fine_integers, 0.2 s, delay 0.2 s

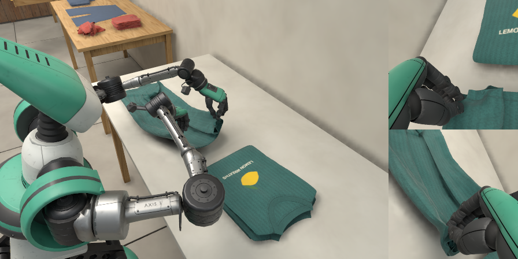R 462 83 140, 10 0 -100, 65 76 6, 0, tips 13 50 120, 17 59 126, 2 56 126, -13 51 121, -28 52 109. L 654 101 134, 8 2 -100, -76 64 -5, 0, tips 15 -39 125, 22 -52 126, 3 -53 126, -12 -47 122, -27 -49 109. Base. Camera 146 -719 793, 35 72 -60, 88 -47 -4
46175,8298,13968,10639,28576,491,0,1302,5045,11995,1714,5897,12569,212,5605,12556,-1294,5051,12122,-2793,5246,10903,65359,10146,13356,-12924,27711,-231,0,1513,-3894,12504,2202,-5182,12610,324,-5310,12602,-1246,-4745,12193,-2721,-4924,10896,0,0,0

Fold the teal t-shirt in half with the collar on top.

46590,8057,15478,10463,28469,654,41,1916,7057,10877,1938,3797,11672,429,4508,12051,-1294,5043,12122,-2784,5242,10904,65707,10037,14950,-12919,27544,-365,33,1989,-7647,10527,1930,-3076,11529,470,-4124,11980,-1244,-4732,12188,-2713,-4920,10897,-11,12,0
